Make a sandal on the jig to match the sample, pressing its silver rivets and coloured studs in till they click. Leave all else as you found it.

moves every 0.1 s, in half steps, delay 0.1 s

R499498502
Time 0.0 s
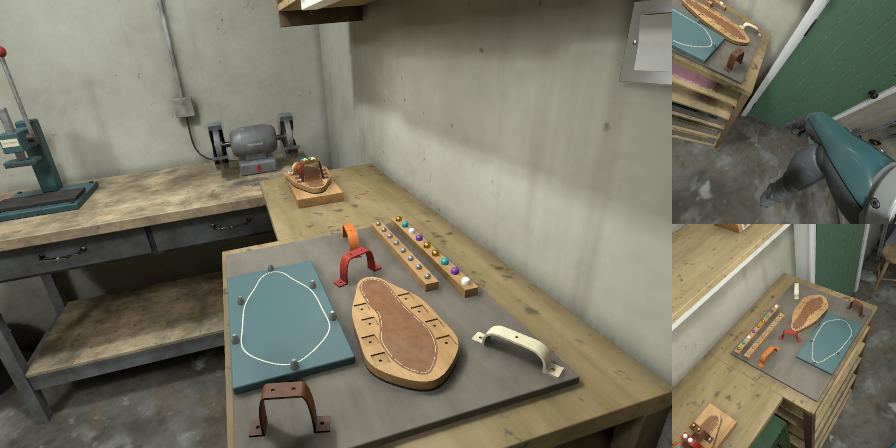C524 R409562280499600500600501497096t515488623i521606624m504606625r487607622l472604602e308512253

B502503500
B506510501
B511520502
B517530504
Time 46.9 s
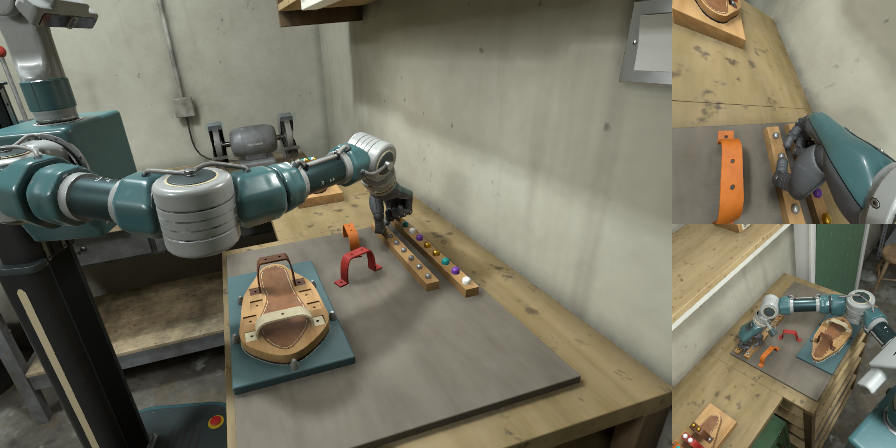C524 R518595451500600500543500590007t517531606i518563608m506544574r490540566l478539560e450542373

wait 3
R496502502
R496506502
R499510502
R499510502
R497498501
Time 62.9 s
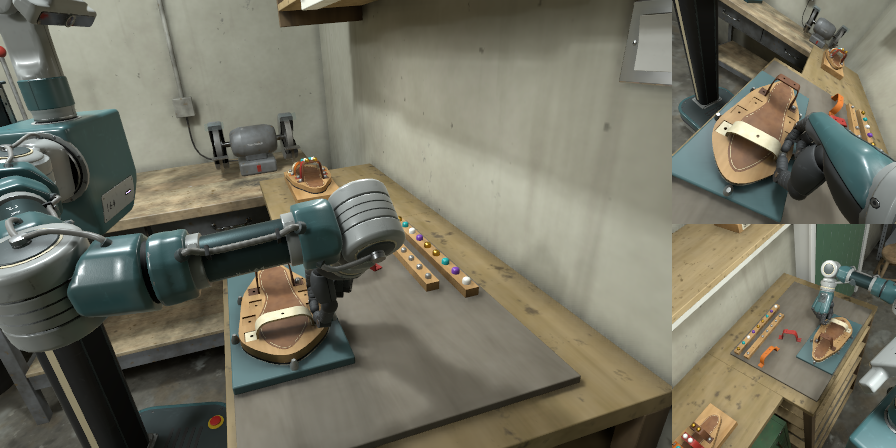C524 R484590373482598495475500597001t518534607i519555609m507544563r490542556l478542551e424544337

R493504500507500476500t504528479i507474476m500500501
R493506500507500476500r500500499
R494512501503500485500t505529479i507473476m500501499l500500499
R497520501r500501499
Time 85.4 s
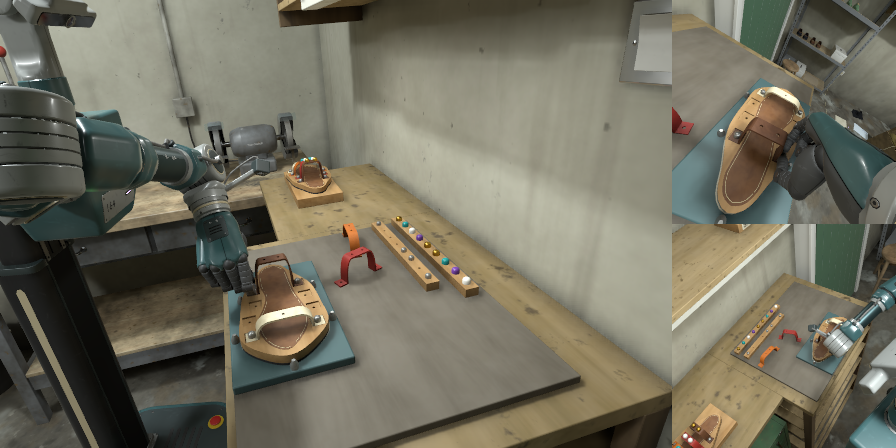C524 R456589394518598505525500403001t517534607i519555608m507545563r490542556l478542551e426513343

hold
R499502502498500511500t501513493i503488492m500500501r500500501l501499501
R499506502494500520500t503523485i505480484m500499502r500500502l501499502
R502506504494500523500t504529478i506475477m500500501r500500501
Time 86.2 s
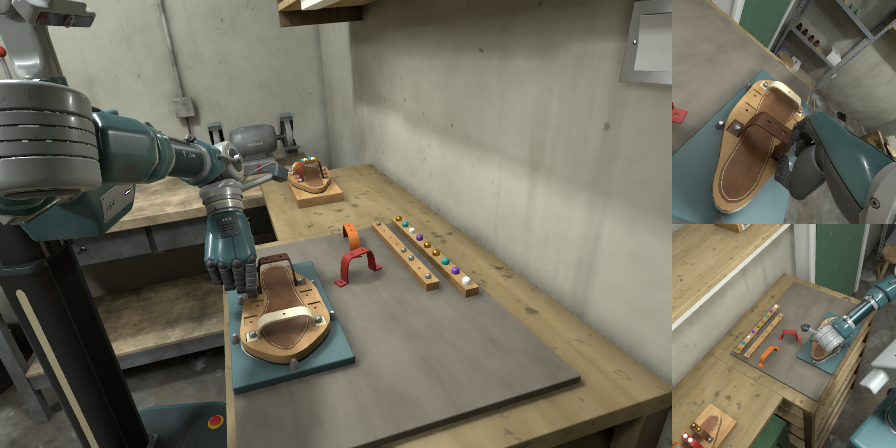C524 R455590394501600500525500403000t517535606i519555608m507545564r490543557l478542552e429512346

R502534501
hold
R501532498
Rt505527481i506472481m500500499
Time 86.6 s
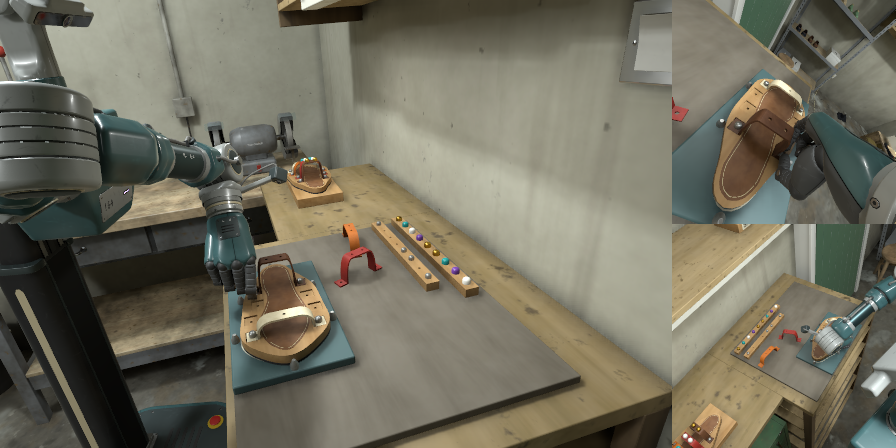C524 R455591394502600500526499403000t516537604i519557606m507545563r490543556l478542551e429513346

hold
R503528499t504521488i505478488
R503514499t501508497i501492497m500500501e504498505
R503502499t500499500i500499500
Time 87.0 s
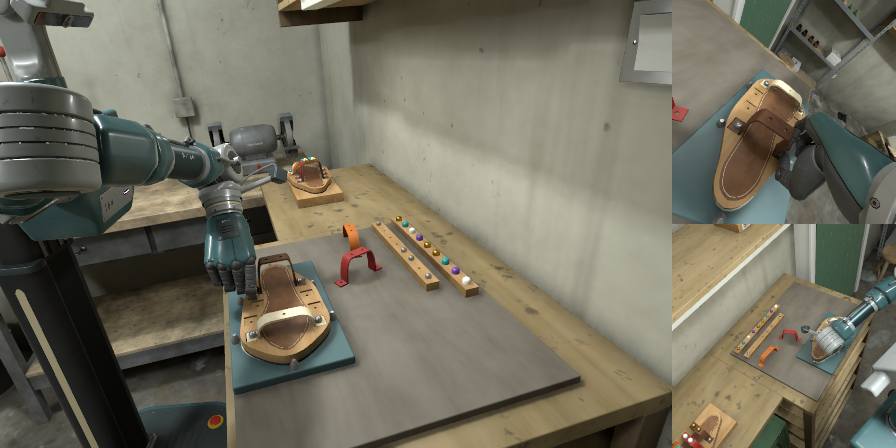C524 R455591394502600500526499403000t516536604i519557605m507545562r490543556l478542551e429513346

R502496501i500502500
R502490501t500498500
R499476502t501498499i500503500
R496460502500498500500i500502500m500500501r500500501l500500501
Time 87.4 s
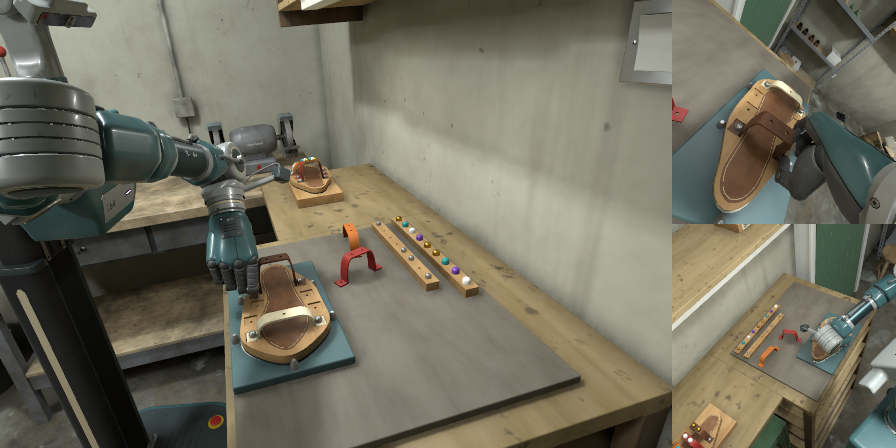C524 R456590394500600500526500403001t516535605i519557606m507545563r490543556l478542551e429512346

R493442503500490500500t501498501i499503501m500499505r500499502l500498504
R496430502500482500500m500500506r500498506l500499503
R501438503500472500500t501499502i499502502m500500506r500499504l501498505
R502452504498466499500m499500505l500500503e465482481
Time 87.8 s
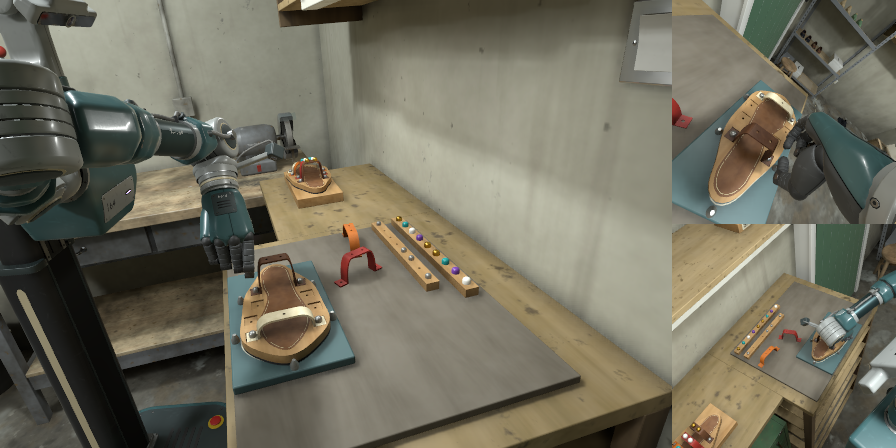C524 R456579394500600500532500405005t517532605i518561607m507544568r490542559l478541554e424507344

R506460506498464499500i500501501m500499504r500498503l500500502
R509460508500462500500r500498503l500500502
R513464509500462500500m500500502r500499503
R518468510500462500500r500501502l501499502
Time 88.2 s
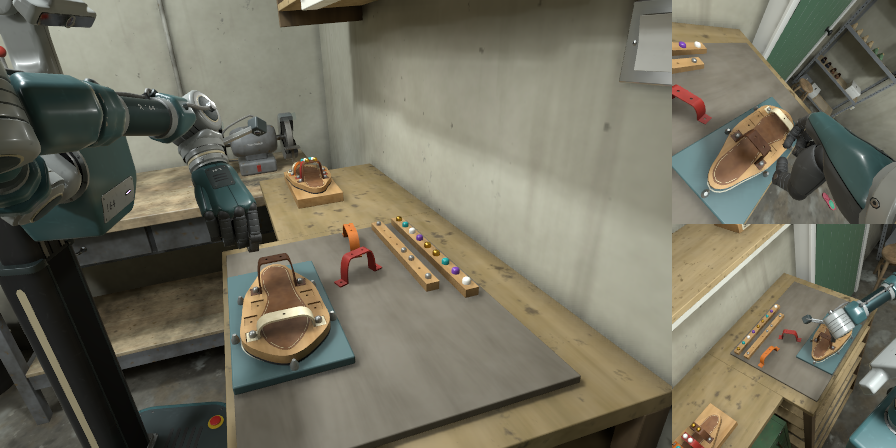C524 R457569395500600500557500418006t518532606i518562608m507543573r490540564l478540557e417504340

R525474512500462500500
R530480516500462500500r500500501
R534488518498462499500
R535496519498462499500e494508491
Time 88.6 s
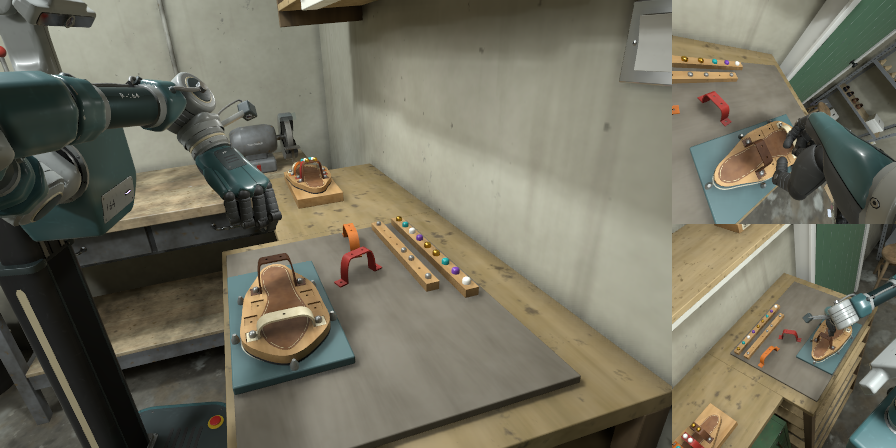C524 R463563397500600500578500437006t518532606i518562608m506544574r490540566l479539559e413506336

R534504518500462500500e494510491
R534506518501464498500e495516489
R534510518501464498500e498520492
R535512516500462500500e498522489
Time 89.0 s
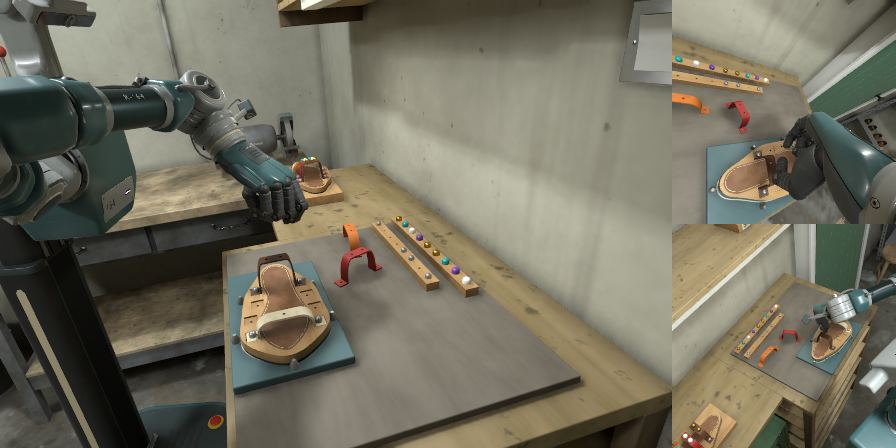C524 R471564401500600500592500462006t518532606i518562608m506544574r490540566l479539559e413507335

R533514515500462500500e498518492
R532514517501462498500
R532514517501462498500
R532514517500462500500
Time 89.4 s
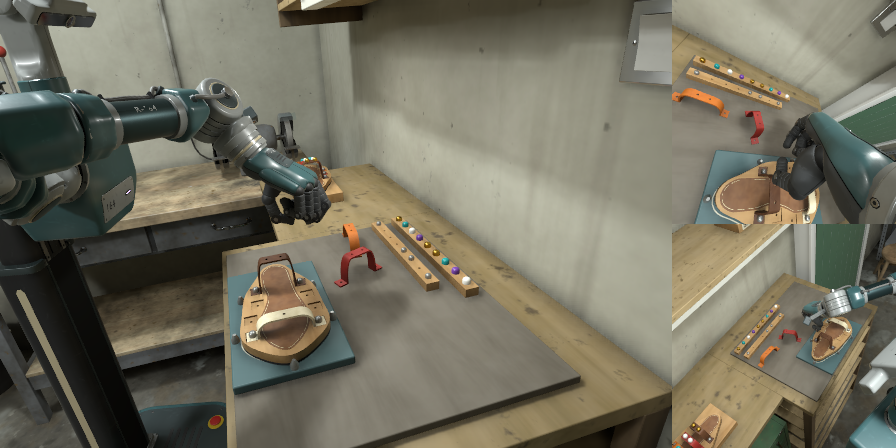C524 R479567404500600500599500490006t518532606i518562608m506544574r490540566l479539559e413511334

R532514517500462500500
R532514517501462498500
R532514517501464498500
R532512517499464497500e514506507
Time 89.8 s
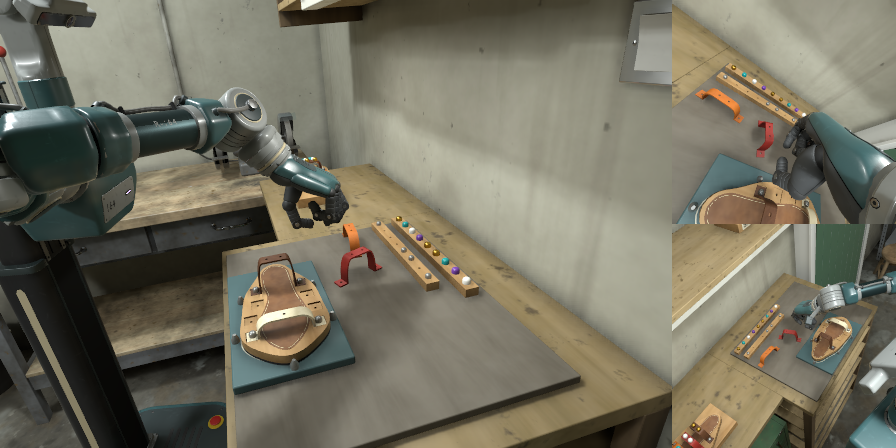C524 R486570407499600500598501519006t518532606i518562608m506544574r490540566l479539559e415514334

R534514518498462499500e518504510
R534516518500462500500e521510512
R538520519500466500500
R540524520501472498500
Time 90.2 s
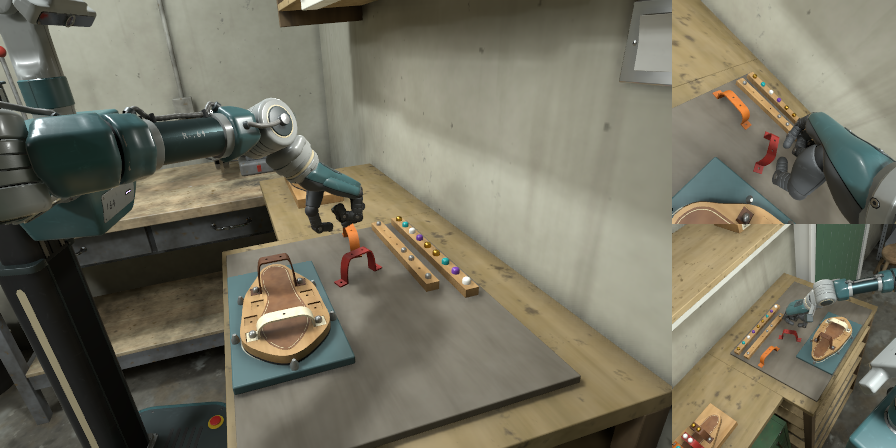C524 R494574411499600500589501546006t518532606i518562608m506544574r490540566l479539559e420516337

R526530515501484498500
R510532507
R501520503
hold
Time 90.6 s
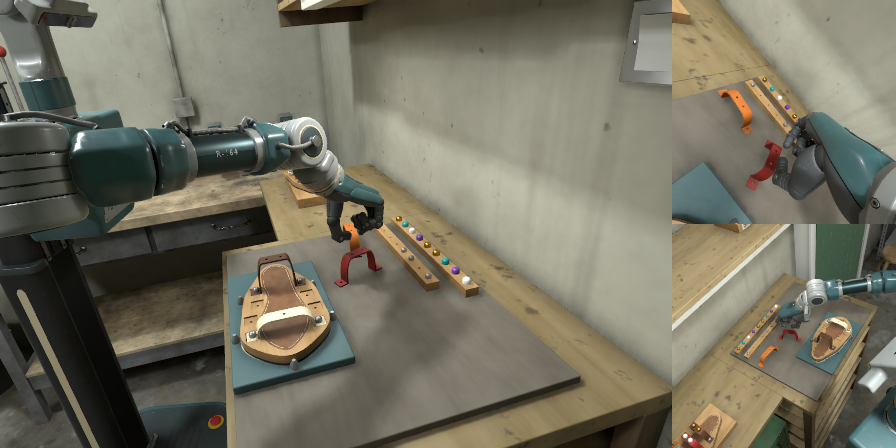C524 R501580413500600501582500557006t518532606i518562608m506544574r490540566l479539559e425519340

hold
hold
Rt500499501i499501502
Rt501492509i498510511
Rt500477517i497526517
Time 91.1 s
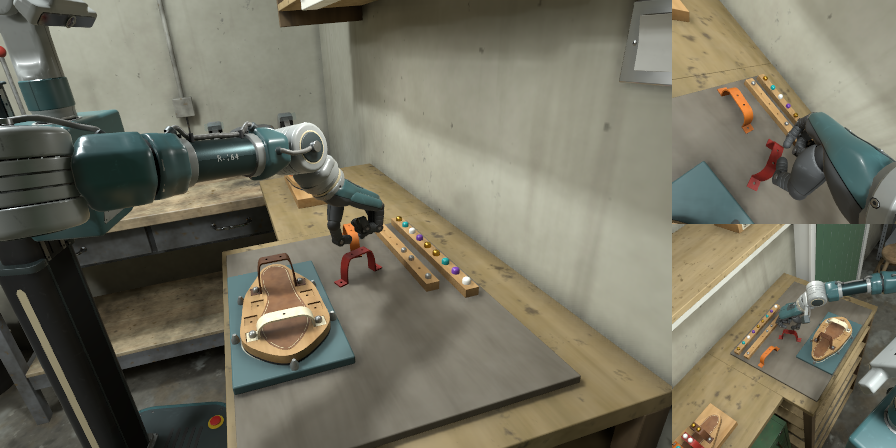C524 R500581413500600501582500557007t518531607i517564610m506544574r490540566l479539559e425519340

Rt499465515i498534512
Rt498467507i500527504
Rt498480500i501517498
Rt498491498
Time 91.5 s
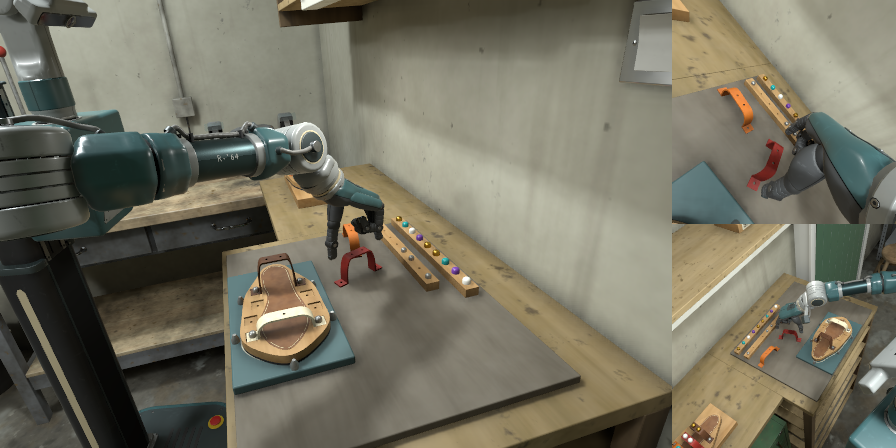C524 R500581413500600501582500557064t517493624i515601625m506544574r490540566l479539559e425519340

Ri500502499
hold
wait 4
R498504503t500508501i499498500
R498510503t500510501i499496500
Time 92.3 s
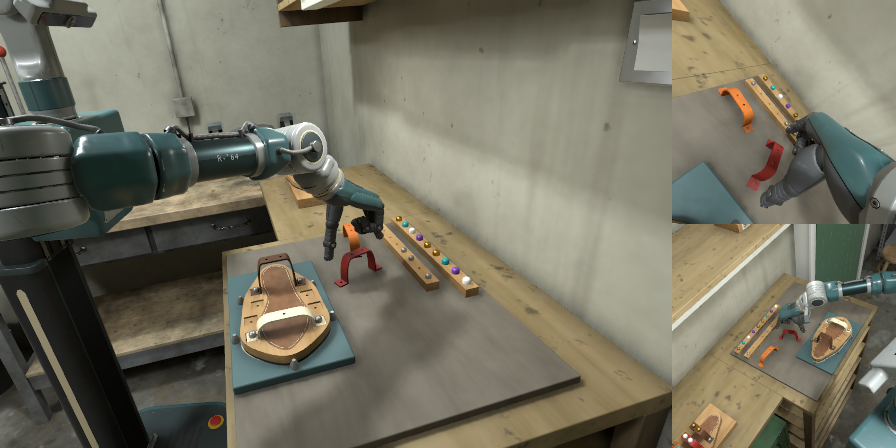C524 R500581413500600501582500557070t515488623i515601625m506544574r490540566l479539559e425519340

R498516503t500509501i500497500
R498520503498500499500t500506501i500501499
R498522503
R498522503i500504498
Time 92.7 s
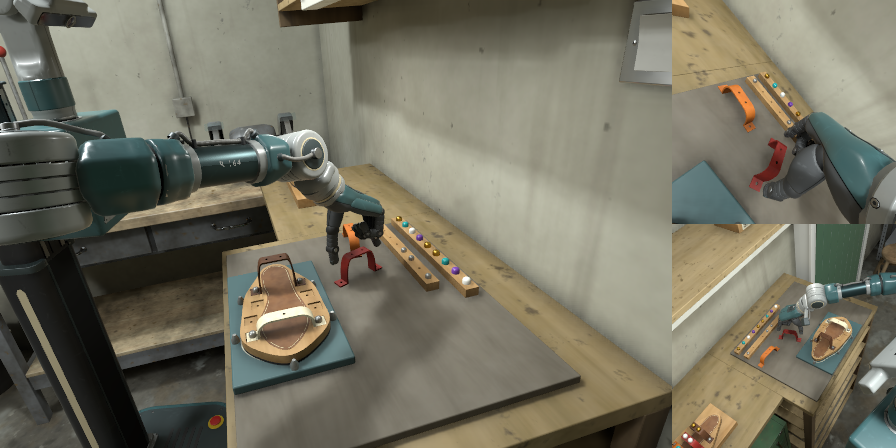C524 R501584414500600500582500557055t515499624i515593627m506544574r490540566l479539559e426521340

R499518502t500501500i500507498
R499516502t500506500i500502499m500500498r500501498l500500499e503502502
R498512503t500500499i500504498m499500500r499500500l500500501
R498506503m500500501l500500501
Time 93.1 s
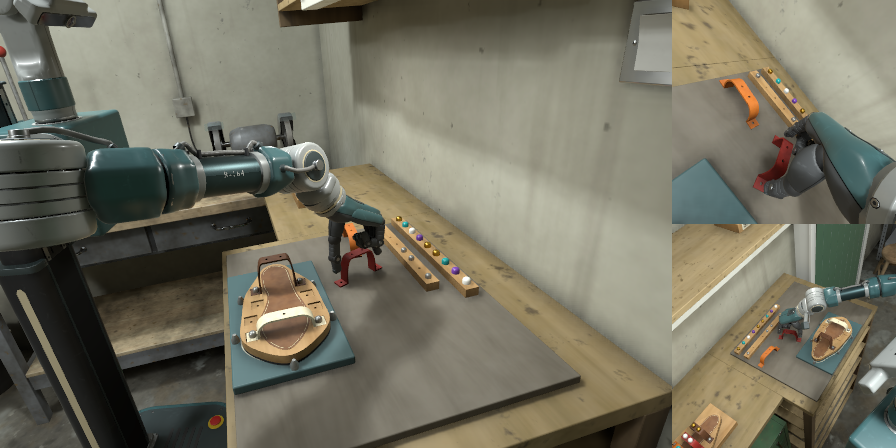C524 R501589414500600500582500557051t515502625i515594627m506544574r490540565l479539559e426522341

Rt500497500i500505498m500500501r500500501
hold
Rt500502500i500502498
Rt500508500i500497498
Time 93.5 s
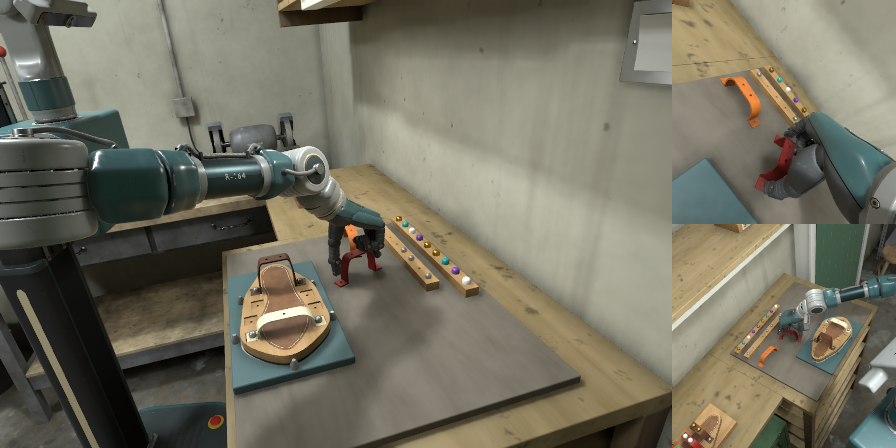C524 R501590414500600500582500557053t515501624i515593627m506544574r490540566l479539560e427522341

Rt500512500i500508498
Rt500503500i500502500
Rt500506500i500494500m500500498r500500498l500500498
Rt500503500i500495500m501500500r499500500l501500500
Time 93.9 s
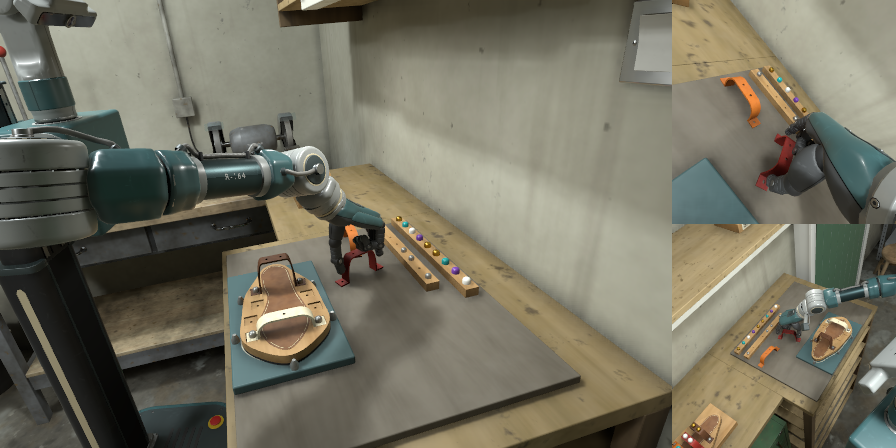C524 R501590414500600500582500557046t515510624i515598626m506544574r490540566l479539560e427522341

Ri500494499m500500501r500500501
Rt500503500i500491499m500500501r500500501l500500501
Rt500502500i500490500
Ri500500501
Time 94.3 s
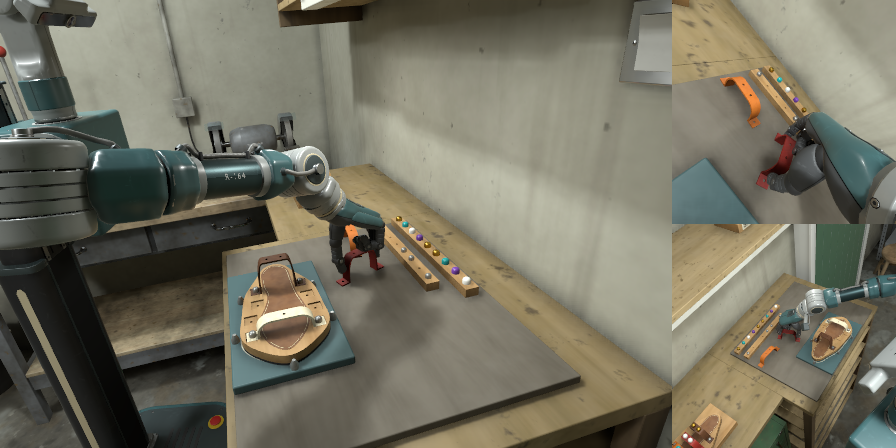C524 R501590414500600500582500557039t515512624i515588625m506544574r490540566l479539560e427522341

Rt500508500i500498501m500500497r500500498l500500498
Rt500510499i500495500r500500497l501500497
Rt500508499i501493500m500500497r500500497
Ri501492500m500500497r500500497l501501497
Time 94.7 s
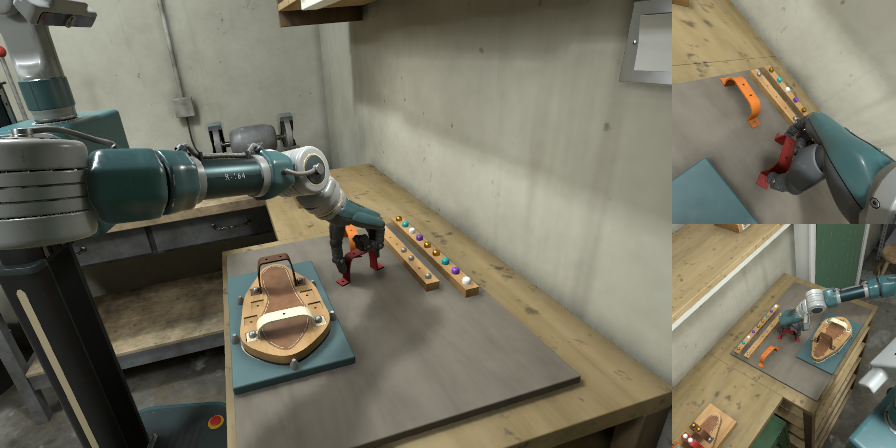C524 R501590414500600500582500557037t515514625i515589626m506544572r490540564l479539558e427522341

Ri501491500m500500497r500500497
Rm500500497r500500497l500500498
Rm500500497r500500497l500500498
hold
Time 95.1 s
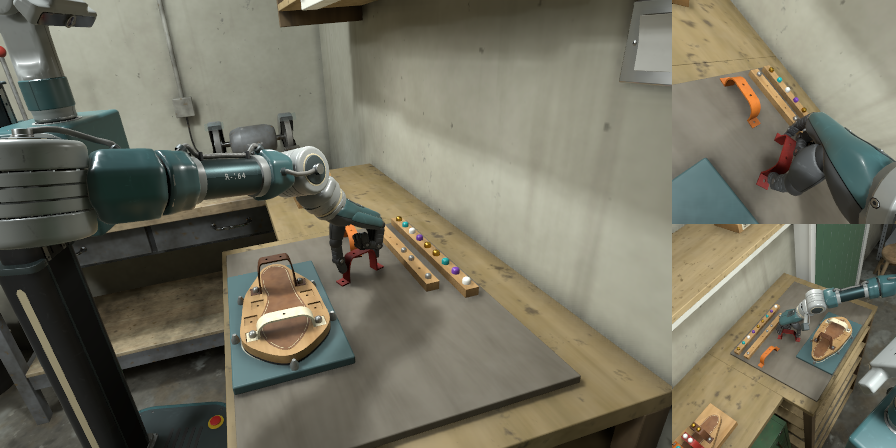C524 R501590414500600500582500557038t515513624i515588626m506544568r490540561l479540555e427522341

R499494502t501508499i500493500m500500497r500501497l500501498
R499486502
R498474503m500500497l500501498
R496460502
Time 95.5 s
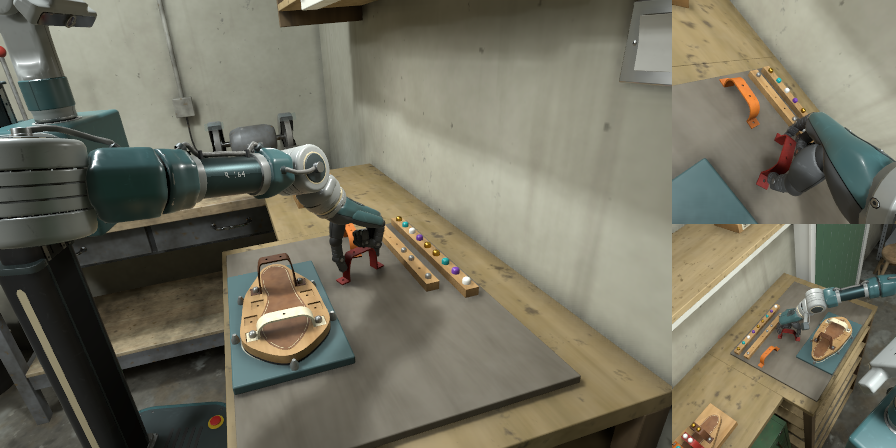C524 R501589414500600500582500557037t515513624i515588626m506544565r490541557l478541553e426522341

R492438497502504501500m500501498r499501499l500501499
R484420492503510502500e476472489
R469418479505514503500e463472480
R456426465507514504500r500502499
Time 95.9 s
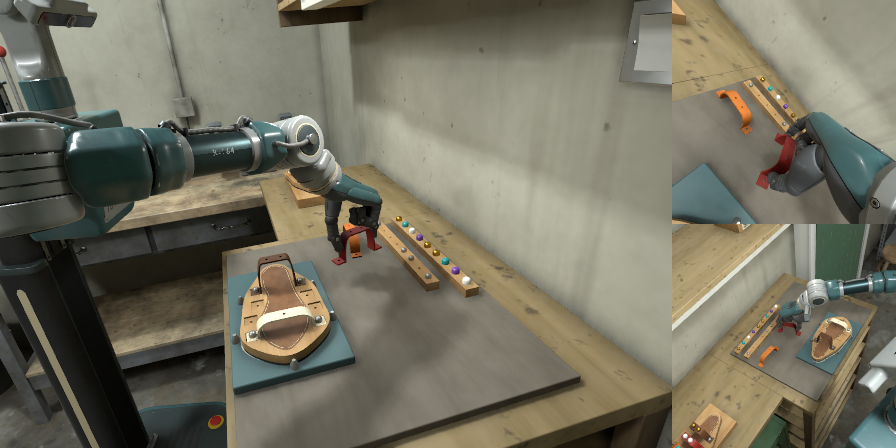C524 R499576413499600501584500554038t515513624i515588626m506545562r490542556l478542551e423517339

R442444454508516506500
R432462447508516506500
R428480442508516506500
R427494441507516504500
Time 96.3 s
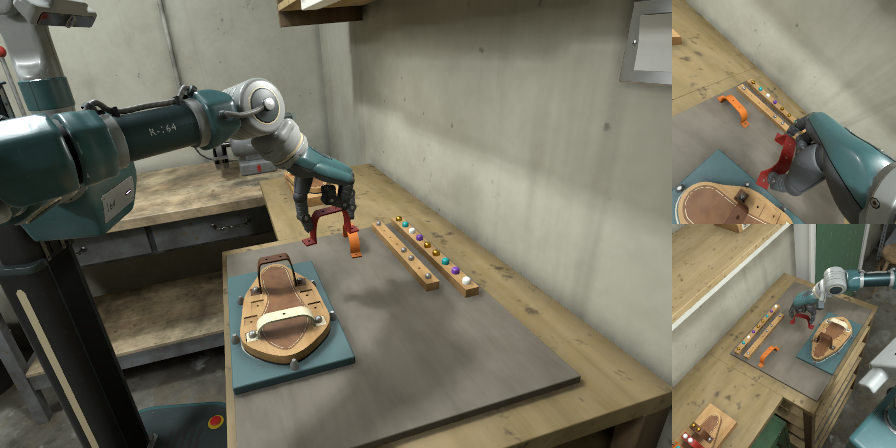C524 R488564403497600507590500543038t515513624i515588626m506545562r490543556l478542551e409517330

R430512443507516504500
R434530448507516504500
R451554462507514504500
R468570476505510503500
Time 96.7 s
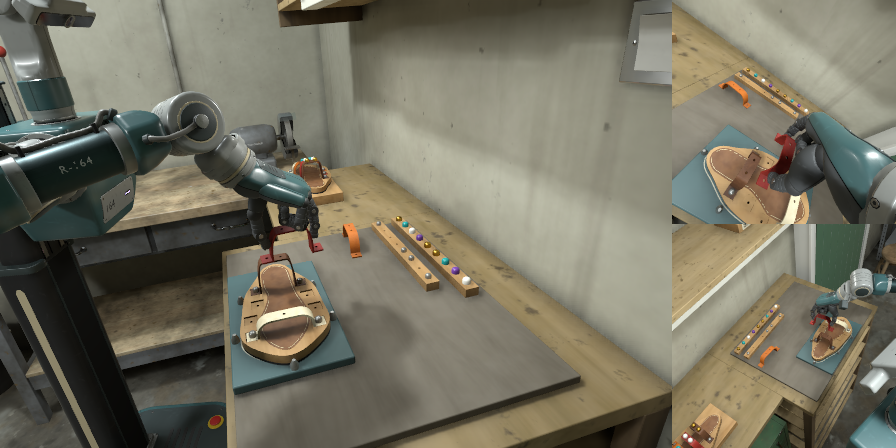C524 R473566390495599514595500531038t515513624i515588626m506545562r490543556l478542551e391528321

R485564490
R494544498
R499522502
hold
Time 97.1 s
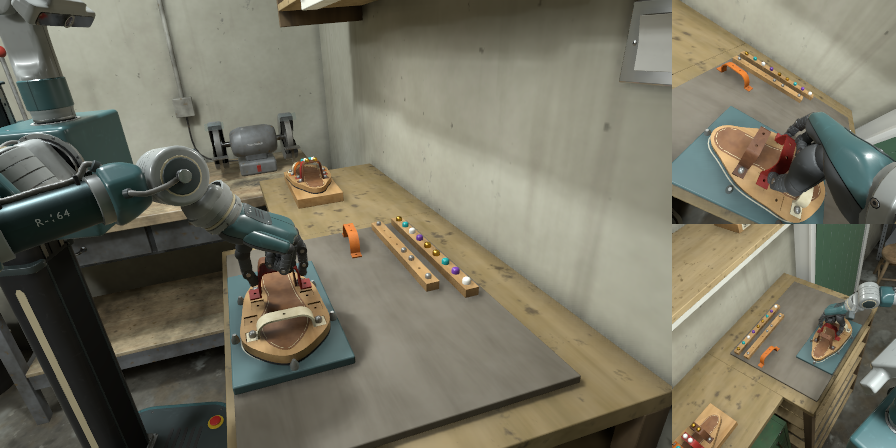C524 R468579387494598516596501527038t515513624i515588626m506545562r490543556l478542551e385534319

hold
hold
R498504503500504500500
R497508505498508499500
R498510503
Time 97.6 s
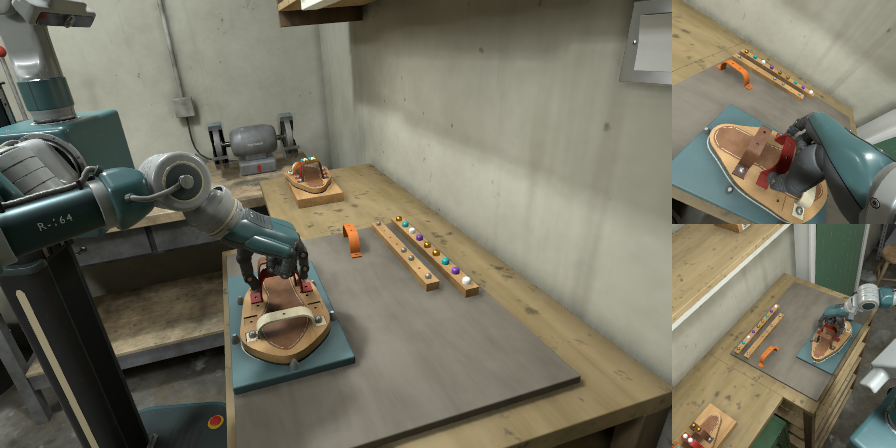C524 R468580387495599516597501526038t515513624i515588626m506545562r490543556l478542551e385534319

R497508501
R498506499498500499500
R498504499494500498500
R497502505485500497500
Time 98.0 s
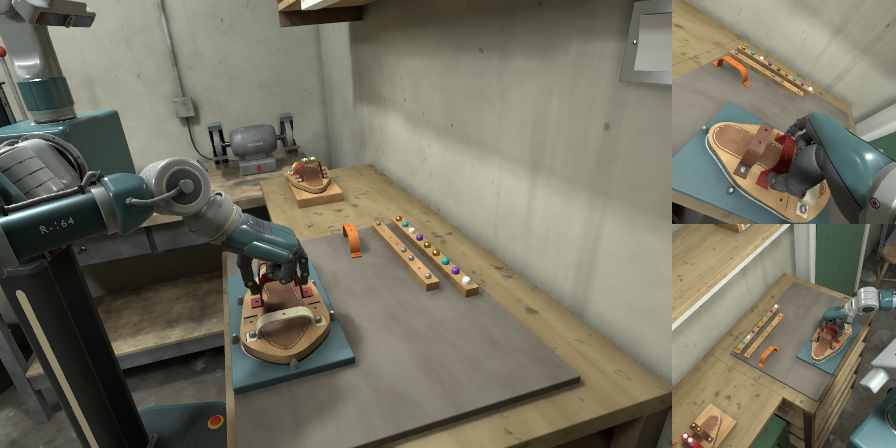C524 R468582387496599515597500524038t515513624i515588626m506545562r490543556l478542551e385534319

R497502512477500494500
R497502512480500494500e520484506
R496500509486500495500
R497500505
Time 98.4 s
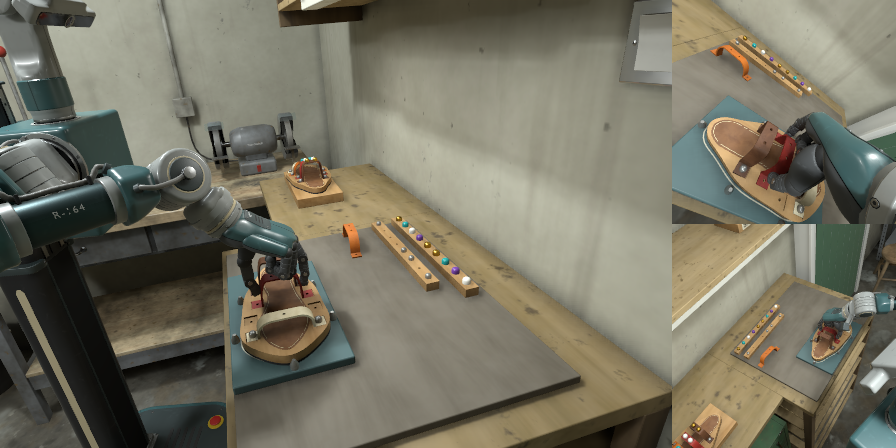C524 R468583388499600503597500524038t515513624i515588625m506545562r490543556l478542551e388532320

R498500503497500501500
hold
hold
Rt500504500i501496500
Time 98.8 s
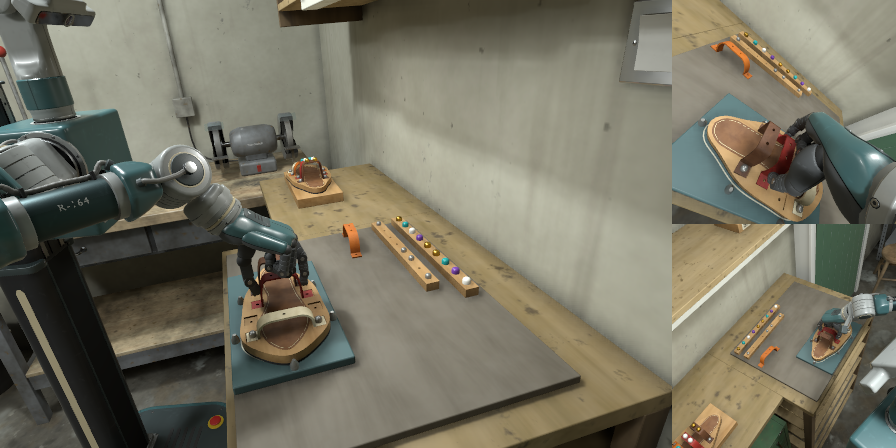C524 R468583388500600499597500524038t515513624i515588625m506545562r490543556l478542551e390531320

Rt500501500i500501500
Rt500499500
Rt500498500i500501500
Rt500497500i500502500
Rt500497500i500503500
Rt500496500m500500502r500499501l500499501
Rt500494500i500499500m500499506r500499502l500500503
Rl500499501
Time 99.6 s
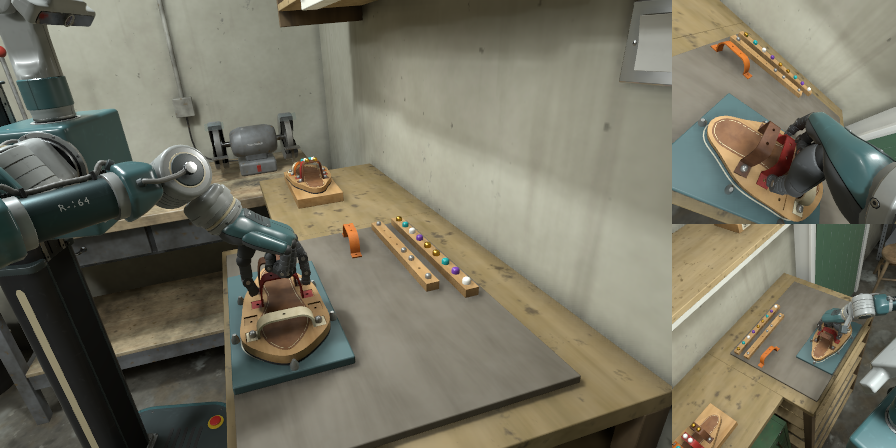C524 R468583388500600500597500524045t515509624i515592625m506545563r490543556l478542551e390531320

Rt500495500i500501500r500499502l500500501
Rt500492501i500507500m500500503l500499501
Rt500488500i500512499m500500504r500498503
Rt500487498i500511498m500500505r500499506l501498503
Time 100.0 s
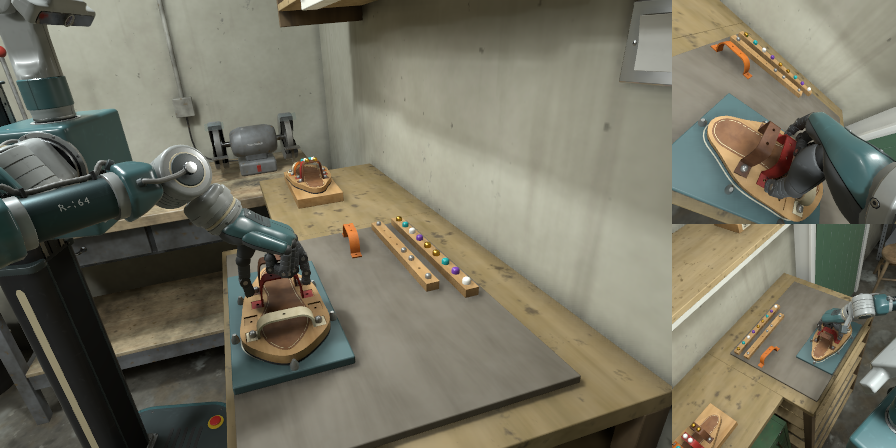C524 R468583388500600500597500524053t515501624i515594625m506544569r490541558l478541553e390531320

Rt500491498m500500504r500499506l501499503
hold
Rr500500502l501500502
hold
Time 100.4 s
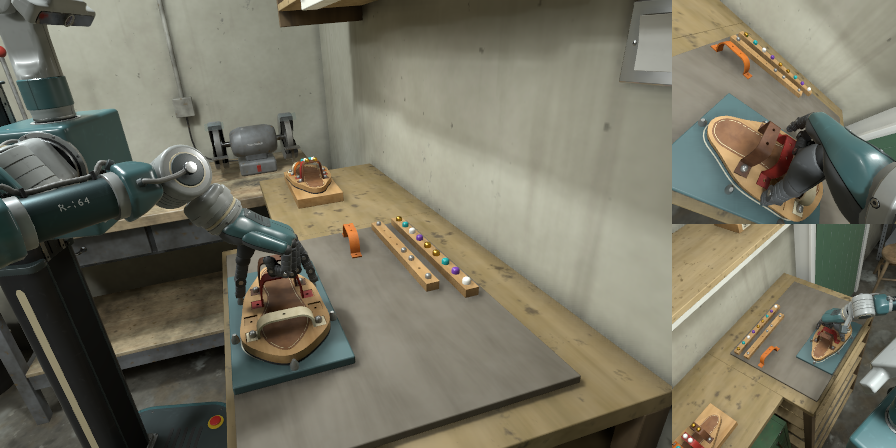C524 R468583388500600499597500524071t515488623i515605624m506544574r490540565l478539557e390531320

Rr500500501l500500502
Rl500500502
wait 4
R498482503
R498462503t500508502i500491502
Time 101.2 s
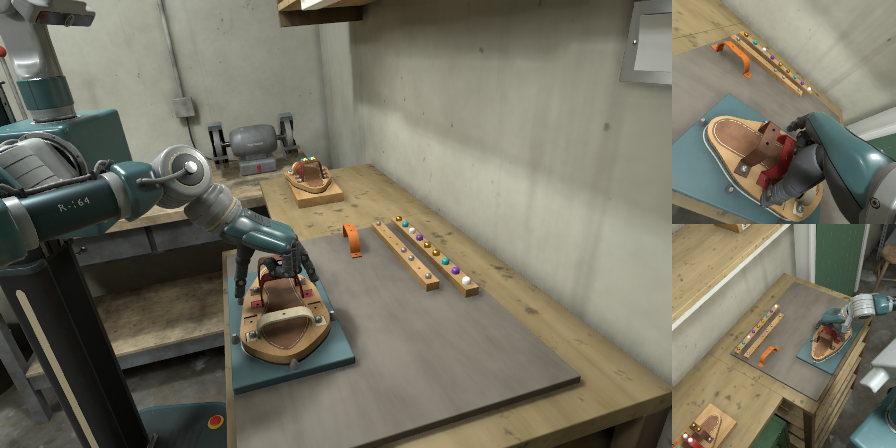C524 R468582388500600500597501524071t515488623i515605623m506544574r490540566l479539559e390531320

R499448504t500514502i500485502
R502442508t500515500i500484496
R509448518500496500500t500512495i500488491
R516458530500492500500t500510489i501489484
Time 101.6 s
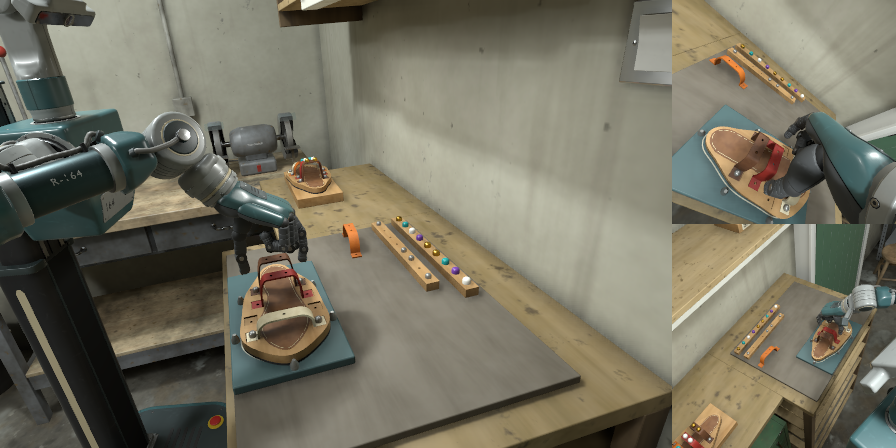C524 R469571389500600500597500524047t515503624i515587623m506544574r490540566l479539559e391528321

R524470540500488500500t500511484i501490487e536464517
R528480548500484500500t501509487i502490492e541462521
R532494556498482499500t501511493i501490498e551470525
R538508562500480500500t501510497i501489500
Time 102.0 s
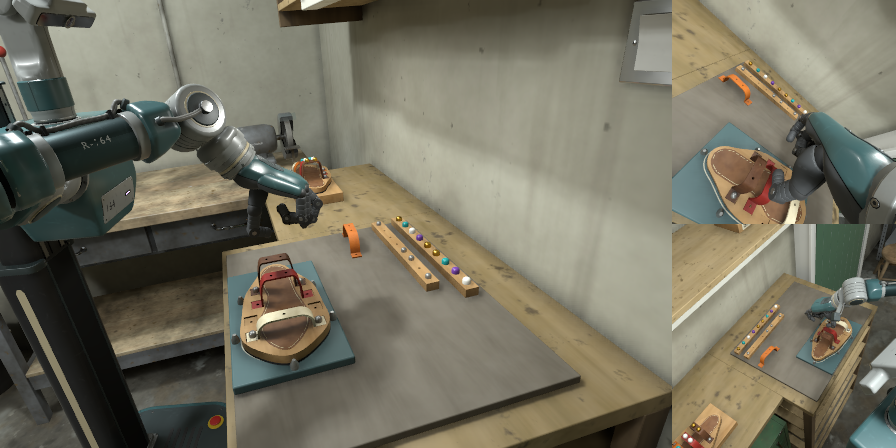C524 R475566398500600499594500534027t516516608i517574608m506544574r490540566l479539559e399521324

R541514564501478498500t501511499i501493500
R541514564501478498500t501508500i501495500
R538514565500480500500i501497500
R538516565500480500500t500501500i500499500
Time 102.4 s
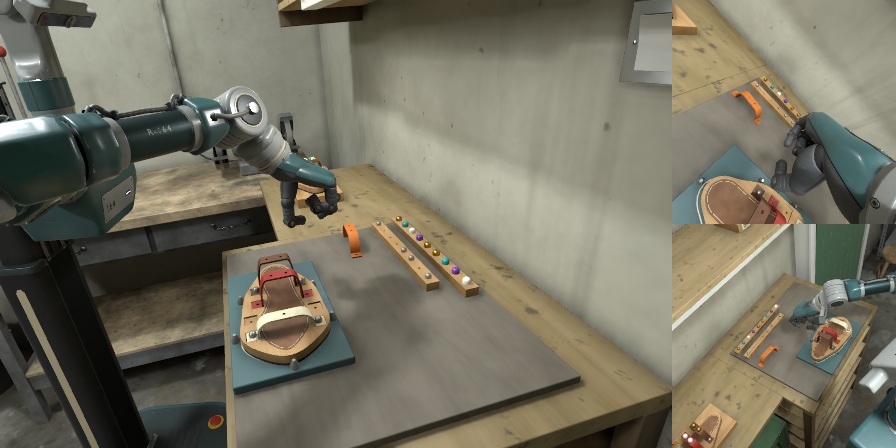C524 R484569412500600499587501549010t517529607i518564608m506544574r490540566l479539559e413516332

R540516563501478498500t499497499i500496499m500500499r500501499l500500499e554492541
R540514563501478498500t500499500i500499500m499500500r500501500l501500500
R538514565499480497500m500500501
R538516565499480497500t500503499i500498499m500500499r500500499l501500500
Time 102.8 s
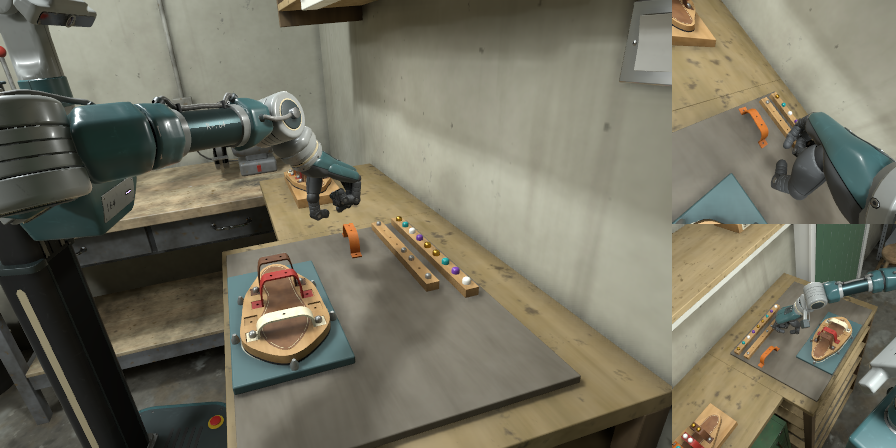C524 R493572425500600499578501562009t517528607i518562608m506544574r490541566l479539559e425514342

R540514563501480498500t500502500i499500500m501500500r500499500
R540514563500480500500t500502500i500499500
R540516563500478500500i500501500m500500501r500500501l500500501e547516556
R538516565501478498500i500501500e545518559
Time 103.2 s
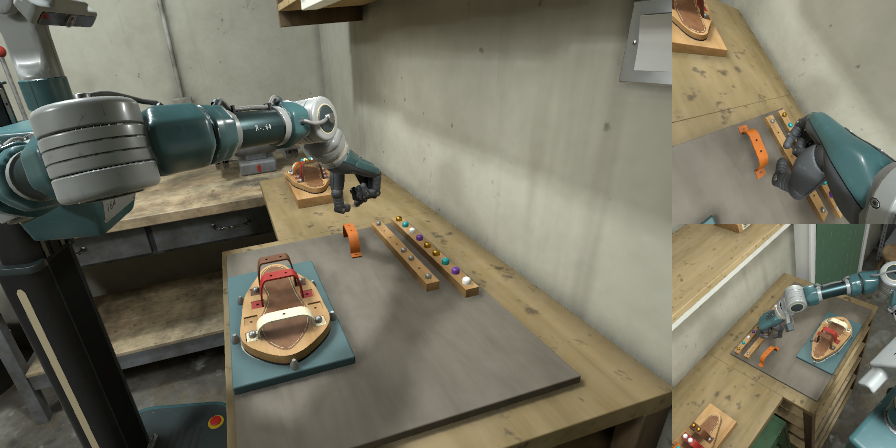C524 R502576439500600499567501574007t517531607i518561608m507543574r490540566l479539559e437517354

R538514565501480498500
R538516562501480498500
R533522554501484498500
R526530544500488500500
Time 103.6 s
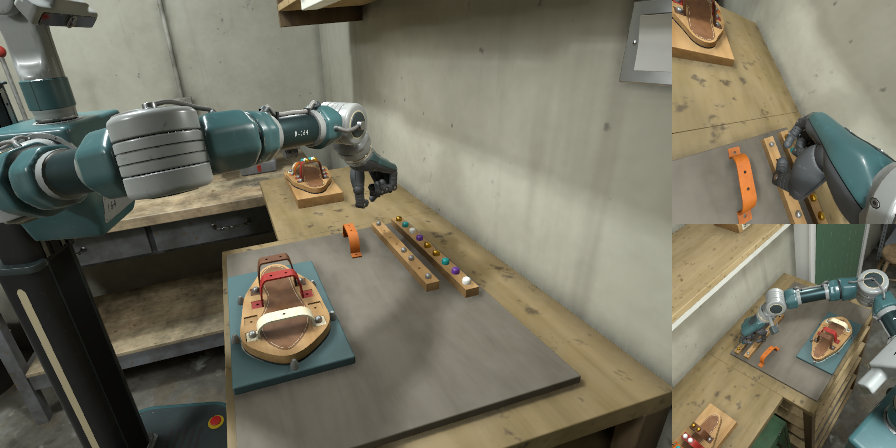C524 R511580452500600500555500584006t517531606i518562607m506543574r490540566l479539560e446522367

R520532535500492500500
R514532526499494497500
R507530514
R501526506e504514508
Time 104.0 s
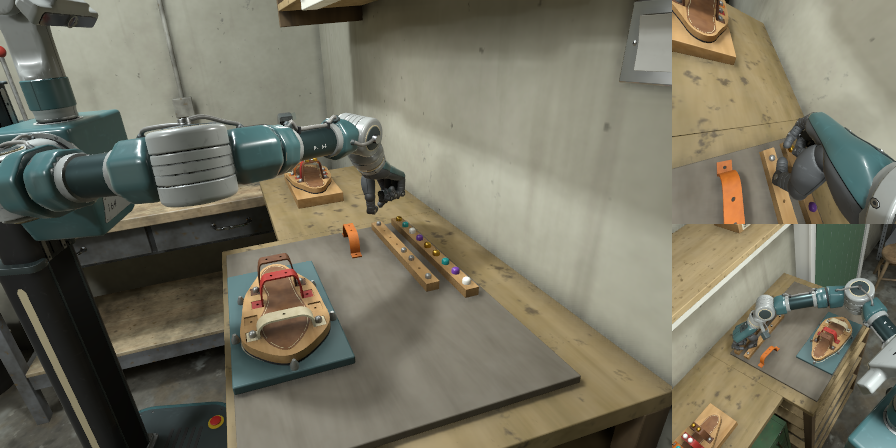C524 R515587459500600500550500587006t517531606i518562607m506543574r490540566l479539560e451528376

R497516501e502504504
hold
R498498503500500500500
hold
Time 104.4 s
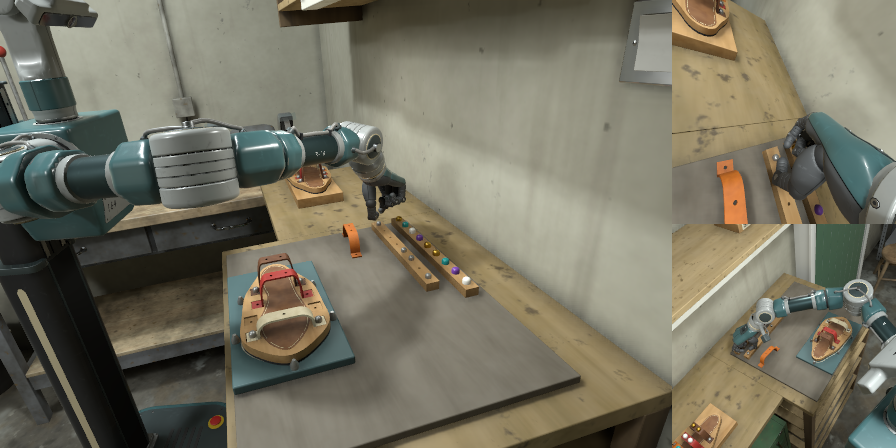C524 R515590459501600500550500587006t517531606i518562607m506543574r490540566l479539560e451529377

R499502502
R497506501
R496512502
R496518502
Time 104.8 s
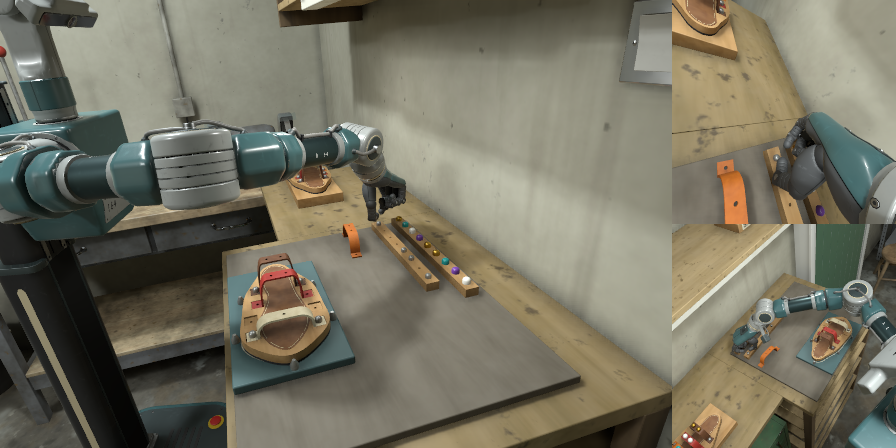C524 R515591459500600500550500587006t517531606i518562607m506543574r490540566l479539560e451530377

R498520503
R498516503
R496510502
R497504501
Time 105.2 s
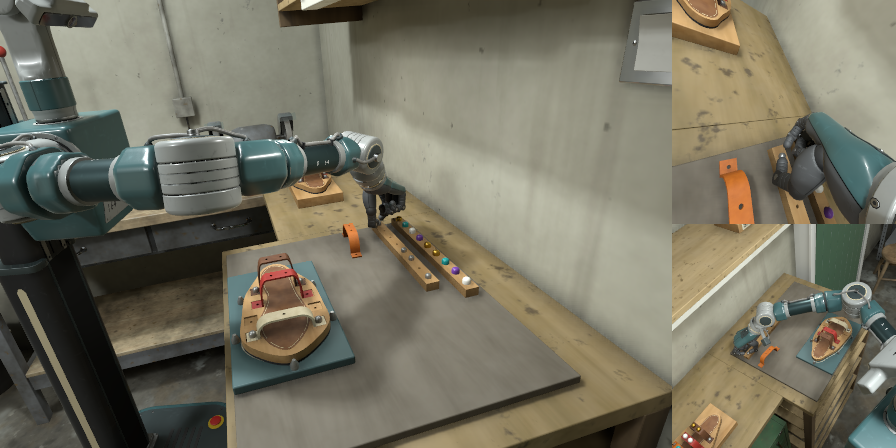C524 R515595460500600500550500587006t517531606i518562607m506543574r490540566l479539560e452532377

hold
hold
hold
R498498503t500505500i500495500
hold
